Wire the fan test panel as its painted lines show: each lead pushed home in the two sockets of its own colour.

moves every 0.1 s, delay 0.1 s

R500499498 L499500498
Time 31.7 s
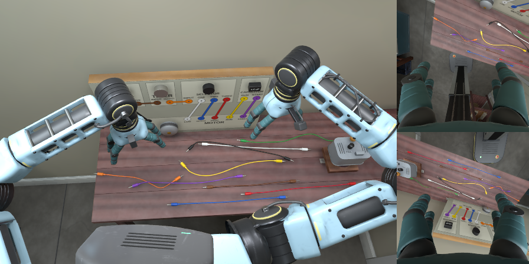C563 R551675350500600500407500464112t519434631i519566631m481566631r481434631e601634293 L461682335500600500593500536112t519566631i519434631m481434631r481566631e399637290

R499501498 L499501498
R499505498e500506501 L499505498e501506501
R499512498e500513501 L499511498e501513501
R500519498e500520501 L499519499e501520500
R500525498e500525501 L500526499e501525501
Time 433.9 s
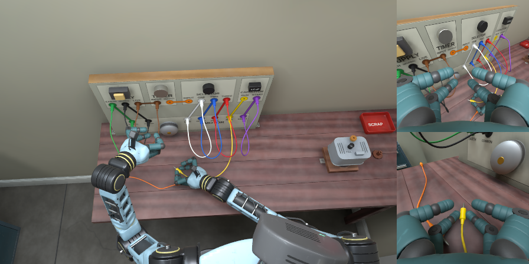C563 R481792360424539552556500583025t519479609i519521610m481513632r481487632e587769289 L465714360541542581589500455025t519520609i519479609m481483631r481517631e450760285

Rm500490497r500510496
Rm500488496r500512495
Rm500486494r500513494
Rr500514494
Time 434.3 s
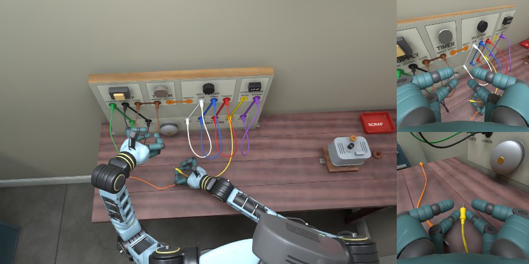C563 R481792360424538552556500583025t519479609i519521610m481511632r481488632e587769289 L465714360541542581589500455025t519520609i519479609m481483631r481517631e450760285

hold
hold
R503489487500501500500
R506478476500502500500
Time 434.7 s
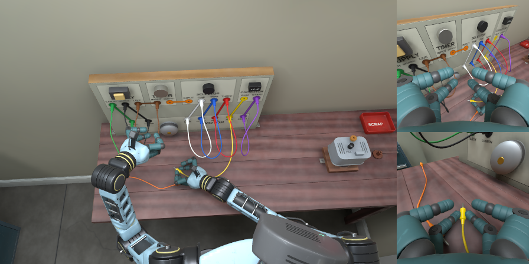C563 R481792360424539552556500583025t519479609i519521610m481511632r481489632e587769289 L465714360541542581589500455025t519520609i519479609m481483631r481517631e450760285

R513466466500504500500
R521458463500506500500
R529453466500508500500e509508458
R534450472500511500500e507505460
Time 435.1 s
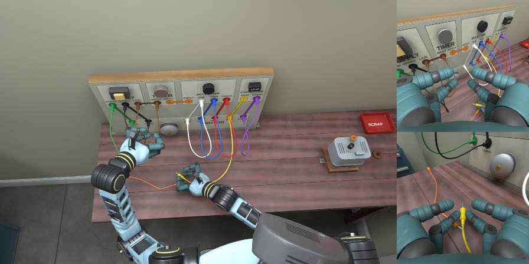C563 R487780348427539556561500579025t519479609i519521610m481511632r481489632e590772276 L465714360541542581589500454025t519520609i519479609m481483631r481517631e450760285

R538448480500513500500e503502465
R539446487499515499500e497500469
R540445494499516499500e490498476
R541445500499517499500e489498490
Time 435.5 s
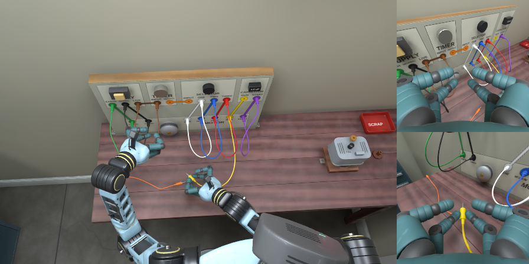C563 R498763343436540565571500570025t519479609i519521610m481511632r481489632e590773266 L465714360541542581589500454025t519520609i519479609m481483631r481517631e450760285

R541446505499518499500e490498506
R541447509499519499500e492498525
R541448514499519499500e494497542
R541449518499519499500e496494556
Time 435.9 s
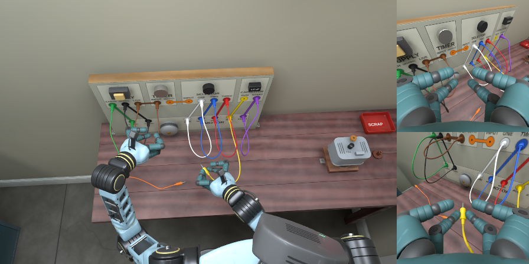C563 R510749345448541575582500557025t519479609i519521610m481511632r481489632e588772267 L465714360541542581589500454025t519520609i519479609m481483631r481517631e450760285

R542452523498520499500e497489565
R542455527498520499500e499483568
R543461533498520499500e496481557
R543467539499519500500e494482544
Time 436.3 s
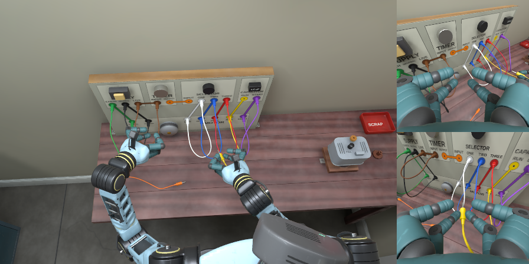C563 R523734353465544583592500539025t519479609i519521610m481511632r481489632e587770286 L465714360541542581589500455025t519520609i519479609m481483631r481517631e450760285

R541477545499518500500e494485531
R539487549499516500500e497488525
R535497554499514499500e502490520
R530505558499512500500e505491518
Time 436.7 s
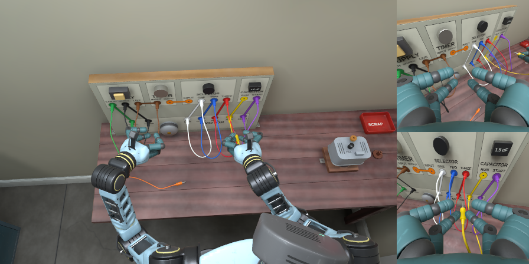C563 R536727368481545587598500521025t519479609i519521610m481511632r481489632e586765298 L465714360541542581589500455025t519520609i519479609m481483631r481517631e450760285

R524510562500509500500
R518512562500506500500
R512510555
R507507544500502500500
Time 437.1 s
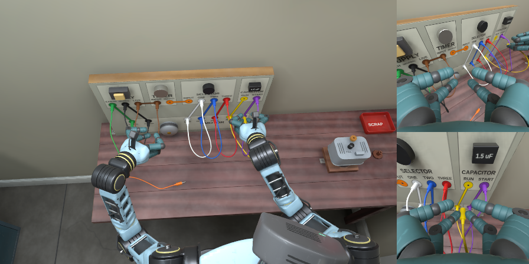C563 R543730387490546588599500511025t519479609i519521610m481511632r481489632e587762304 L465714360541542581589500455025t519520609i519479609m481483631r481517631e450760285

R504504530
R502502519
R501501510501500500500
R501500505
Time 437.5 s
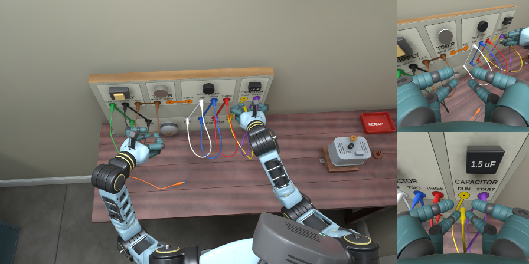C563 R545732397491547588600500510025t519479609i519521610m481511632r481489632e587759307 L465714360541542581589500455025t519520609i519479609m481483631r481517631e450760285

hold
hold
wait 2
R501499500502501500500
R501499503504502501500
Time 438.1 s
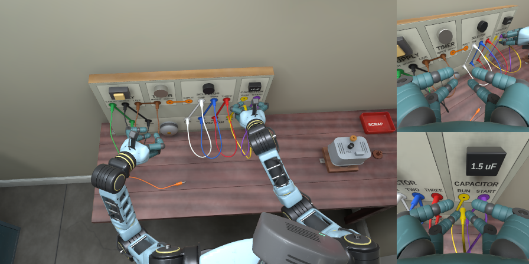C563 R545732399491546588600500510025t519479609i519521610m481511632r481489632e587759308 L465714360541542581589500455025t519520609i519479609m481483631r481517631e450760285

R501498504506503501500
R501499505505503501500
R501499506
R501499506
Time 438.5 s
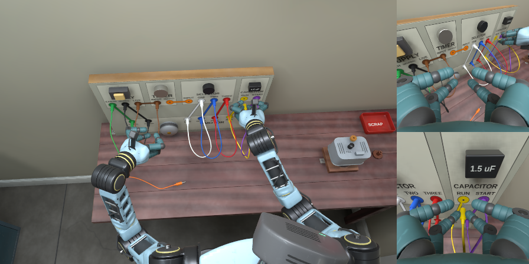C563 R545732400493542591600500507025t519479609i519521610m481511632r481489632e587759307 L465714360541542581589500455025t519520609i519479609m481483631r481517631e450760285

R501499505501500500500e502497505
R501499505e503497506
R501499505
R501499506
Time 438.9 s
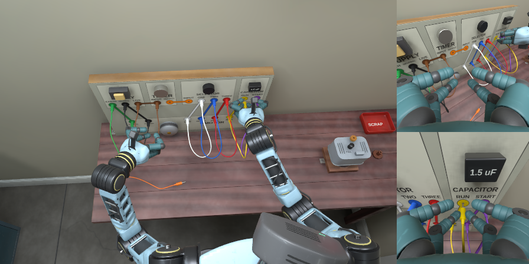C563 R545732402494540591600500506025t519479609i519521610m481511632r481489632e587758308 L465714360541542581589500455025t519520609i519479609m481483631r481517631e450760285

R501499506
R501500507
R501500508
hold
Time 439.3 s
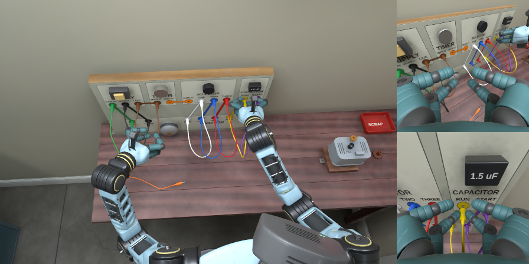C563 R544731404494541591600500507025t519479609i519521610m481511632r481489632e587758310 L465714360541542581589500455025t519520609i519479609m481483631r481517631e450760285

R501500504
hold
hold
Rm500506500r500494500
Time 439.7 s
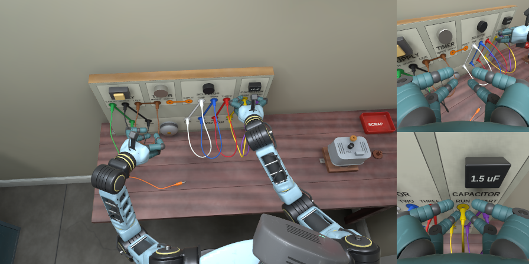C563 R544731405494541591600500507025t519479609i519521610m481511632r481489631e587757310 L465714360541542581589500455025t519520609i519479609m481483631r481517631e450760285

Rm500509500r500491500
hold
Rm500506500r500494500
Rm500500499r500499500
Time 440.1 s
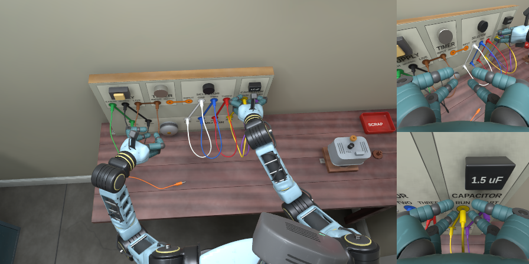C563 R544732406494541591600500507025t519479609i519521610m481519632r481482631e587757310 L465714361541543581589500455025t519520609i519479609m481483631r481517631e450760285

Rm500498499r500502500
Rm500497499
hold
hold
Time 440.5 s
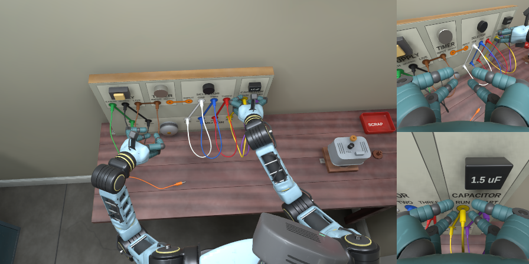C563 R544732406494540591600500507025t519479609i519521610m481518631r481482631e587757310 L465714360541542581589500455025t519520609i519479609m481483631r481517631e450760285

R501500490500501500500
R501500481
R501500481500501500500
hold
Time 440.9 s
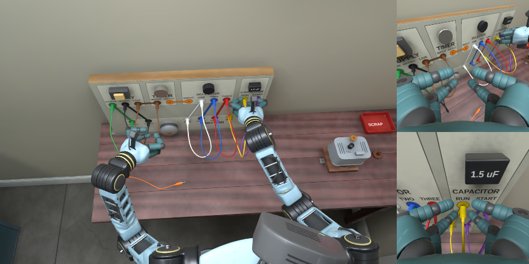C563 R544732402495540591600500506025t519479609i519521610m481517631r481483631e587758309 L465714360541542581589500455025t519520609i519479609m481483631r481517631e450760285

hold
hold
hold
hold
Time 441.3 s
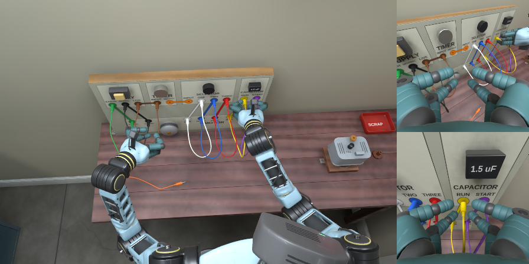C563 R544732401495541591600500505025t519479609i519521610m481517631r481483631e587759308 L465714360541542581589500455025t519520609i519479609m481483631r481517631e450760285

Rm500492500r500508500
Rm500489499r500512498
Rm500489498
Rr500507498
Rm500490496r500508497
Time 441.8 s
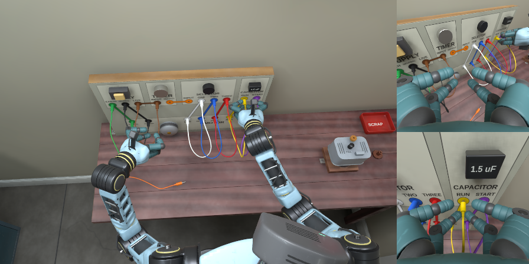C563 R544732401495541591600500505025t519479609i519521610m481509631r481491631e587759308 L465714360541542581589500455025t519520609i519479609m481483631r481517631e450760285

Rm500486494r500512495
Rm500485493r500515493
Rm500485493
Rr500515492
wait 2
R501500505
R501500510
R501500514
R500501517m500494498r500505499
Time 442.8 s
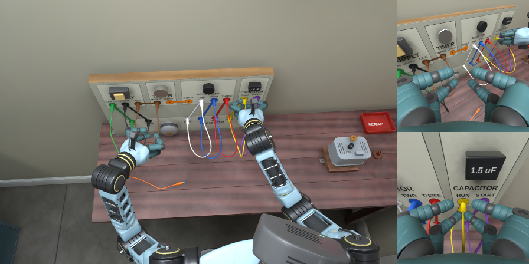C563 R544732401495541591600500505025t519479609i519521610m481509630r481492630e587758308 L465714359541542581589501455025t519520609i519479609m481483631r481517631e450760285

R500502518m500491497r500508498
R500502518m500488496r500511497
Rm500489497
hold
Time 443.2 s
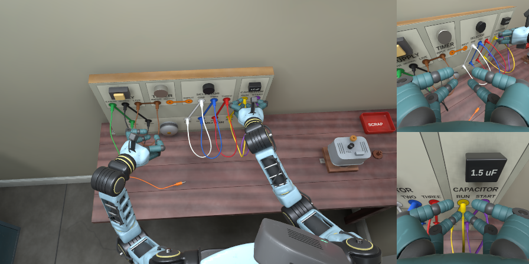C563 R544731402495542591600500505025t519479609i519521610m481509630r481492630e586757309 L466713358541542581589501454025t519520609i519479609m481483631r481517631e450760285

hold
hold
R501503512
R501502507
R501502503
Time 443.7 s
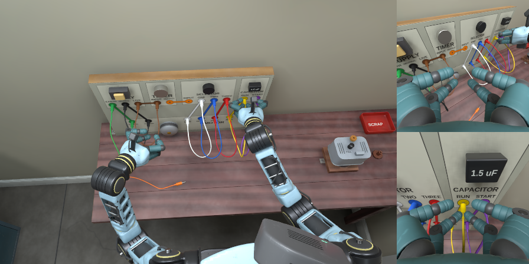C563 R544731402495542590600500505025t519479609i519521610m481509630r481492630e586757309 L465714359541542581589501455025t519520609i519479609m481483631r481517631e450760285

R501501500
R502501500
Rm500493498r500504498
Rm500489496r500507496
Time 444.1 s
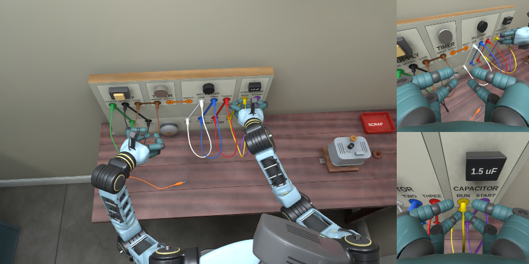C563 R544732401495541591600500505025t519479609i519521610m481509631r481492631e586758308 L465714360541542581589500455025t519520609i519479609m481483631r481517631e450760285

Rm500485493r500509495
Rr500512494
Rm500485492r500515492
R500500502
R500501507e503497505
R500501512
